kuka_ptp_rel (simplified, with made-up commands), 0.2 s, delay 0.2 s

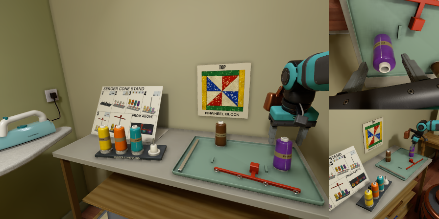R joints 8 -20 120 0 65 0, 502 -62 108, 25 -3 -97, 14 99 0, 70. Camera -54 282 379, 96 8 -25, 7 -100 -6

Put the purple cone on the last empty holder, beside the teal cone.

PTP_REL {A1 0.02, A2 0.13, A3 0.55, A4 0.01, A5 -0.69, A6 -0.02}
